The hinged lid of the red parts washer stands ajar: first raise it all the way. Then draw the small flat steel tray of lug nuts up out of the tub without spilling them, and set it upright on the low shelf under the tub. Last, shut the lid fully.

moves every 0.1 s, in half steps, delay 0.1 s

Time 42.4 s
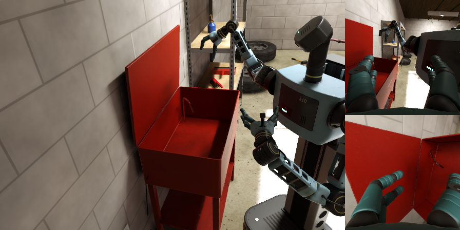C531 R533620647424557531555582483081t518494630i519592615m481592615r481495629e608654608 L574641473518489598598492481112t519566631i519434631m481434631r481566631e623693404

R397416511508500527500
R398416513508500527500
R400416512508498527500
R400418512508498527500
R401426514507500525500
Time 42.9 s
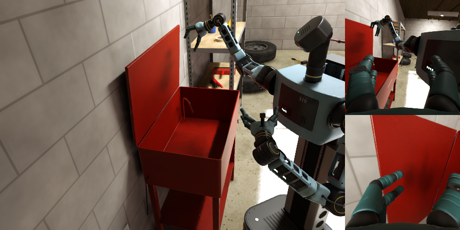C531 R512604650415542531540591487081t518494630i519592615m481592615r481495629e595645609 L574641473518489598598492481112t519566631i519434631m481434631r481566631e623693404

R402434518507500523500
R405454521505500518500
R413474525
R428504525
R445528523
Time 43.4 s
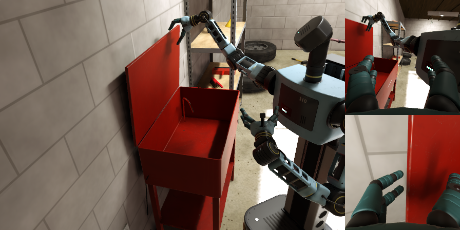C531 R490593654410530531529595490081t518494630i519592615m481592615r481495629e581633606 L574641473518489598598492481112t519566631i519434631m481434631r481566631e623693404

R467544515
R486548509
R500534504
R504516500
hold
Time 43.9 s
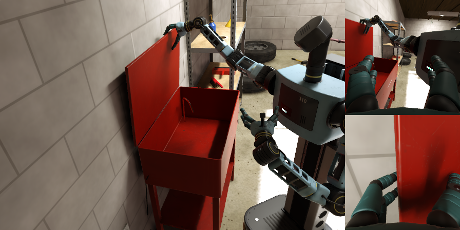C531 R483601657410530532528596490081t518494630i519592615m481592615r481495629e581634606 L574641473518490598598492481112t519566631i519434631m481434631r481566631e623693404

hold
hold
hold
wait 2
R507496497
hold
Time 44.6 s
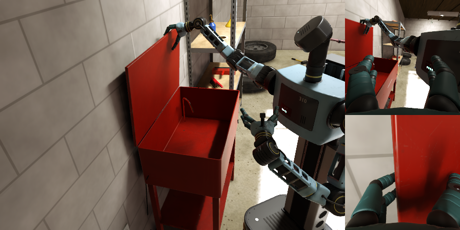C531 R483601657410530532528595490081t518494630i519592615m481592615r481495629e581634606 L574641473518489598598492481112t519566631i519434631m481434631r481566631e623693404

R506496500
hold
Rr500501499
hold
R513498495
R534502487499500496500
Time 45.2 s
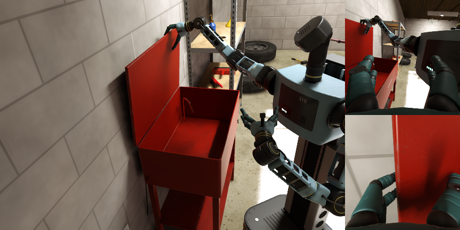C531 R484601657410530532528595490081t518494630i519592615m481592615r481495629e581634606 L574641473518489598598492481112t519566631i519434631m481434631r481566631e623693404

R559506480496500491500
R581508471495500487500t500501500
R596514466494498483500r500504499
R605520462495496481500t500502499r500505499
R612528462494492479500t501503498r500506499
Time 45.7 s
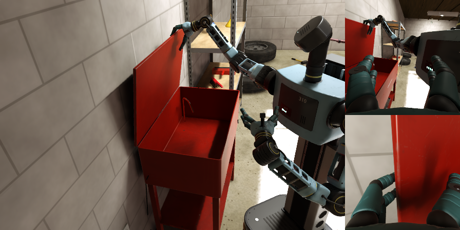C531 R496603652412536531534593488082t518494630i519592615m481592615r481495629e587640608 L574641473518489598598492481112t519566631i519434631m481434631r481566631e623693404

R617536460494490479500
R619544459493486477500t500501500
R621550458493484477500t500499501r500502498
R620556461493482475500t499498501r500500498
R616562462493480475500r500499498
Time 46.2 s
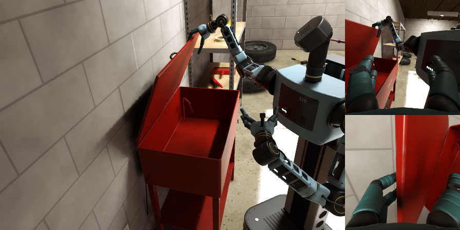C531 R523612643418552523551585487080t519496629i519592615m481592615r481497629e599651608 L574641473518489598598492481112t519566631i519434631m481434631r481566631e623693404

R612568464493480475500r500499498e558538491
R609574465494478474500e577536488
R606580464495478476500e595534481
R600586466496480478500r500505499e601534472
R597592467496482478500r500507499e604534463
